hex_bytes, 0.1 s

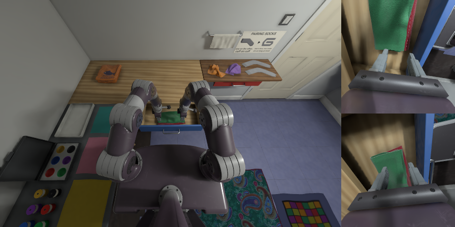R 99 867 467, 0 100 5, -1 5 -100, 54. L -98 867 464, 0 100 3, 1 3 -100, 54. Base. Head 0 60. Camera 1662, 0 87 50, 100 0 0

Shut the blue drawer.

8008047BD8008008006BD8008067BE8008008006CE800800800800800
